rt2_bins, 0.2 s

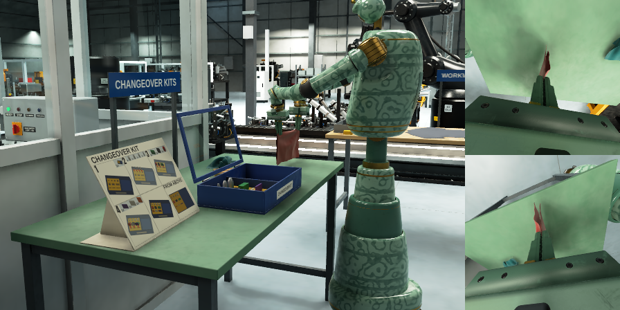R 442 -252 182, 3 18 -98, -98 21 1, 2. L 493 -30 182, -5 -16 -99, 97 -22 -1, 2. Base. Camera -96 2395 504, 33 -93 -17, -94 -33 -1

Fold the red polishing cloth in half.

0 134 127 128 127 128 125 251 135 126 128 128 128 125 255 128 128 128
